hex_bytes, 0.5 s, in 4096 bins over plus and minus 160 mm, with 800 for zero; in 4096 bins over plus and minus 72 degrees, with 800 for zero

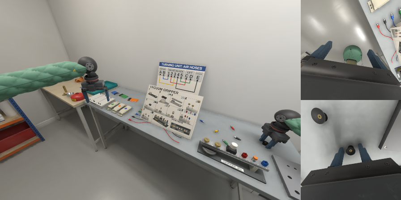R 731 557 417, 0 100 0, -22 0 -98, 44. L -329 312 548, 0 100 0, 99 0 16, 110. Base. Camera 571, 0 50 87, 100 0 0

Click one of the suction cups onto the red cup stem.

8087FE800800800800E35800800800800800800000800800800
